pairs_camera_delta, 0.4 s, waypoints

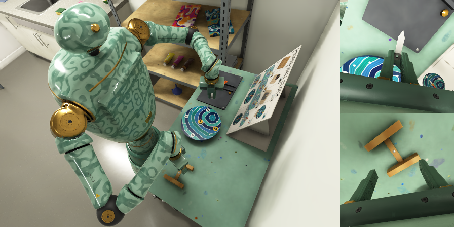R 31 213 835, 16 55 82, -60 -60 53, 80. L 215 -91 1007, 19 55 81, 96 8 -28, 14. Base. Camera 903, -18 -55 -82

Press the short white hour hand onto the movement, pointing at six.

R: position x=+0 y=+0 z=+0 | L: position x=-45 y=+64 z=-42 rotation rx=-8.1 ry=-24.6 rz=-35.3 grip=-13 | base forward=+0 left=+0 turn_left=+0.0
